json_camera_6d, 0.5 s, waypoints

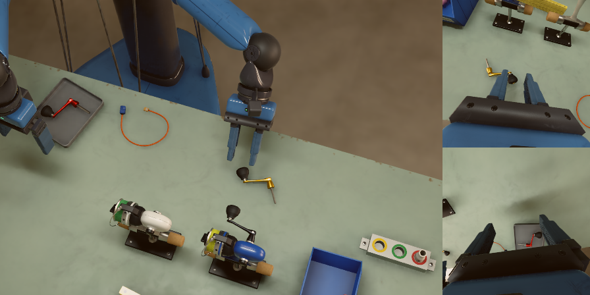R -394 -22 1367, 7 51 86, -89 -36 28, 94. L 44 18 1408, -16 92 34, -96 -22 14, 36. Camera 1343, -4 -43 -90
{"right": {"position": [-0.394, -0.022, 1.367], "rotation": [-0.450, 0.782, -0.431, -0.890, -0.357, 0.282], "gripper": 0.094}, "left": {"position": [0.044, 0.018, 1.408], "rotation": [-0.206, 0.308, -0.929, -0.965, -0.223, 0.140], "gripper": 0.036}}

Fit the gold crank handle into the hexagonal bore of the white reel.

{"right": {"position": [-0.395, -0.022, 1.367], "rotation": [-0.450, 0.782, -0.431, -0.890, -0.357, 0.283], "gripper": 0.094}, "left": {"position": [0.047, 0.046, 1.438], "rotation": [-0.194, 0.321, -0.927, -0.971, -0.198, 0.135], "gripper": 0.036}}
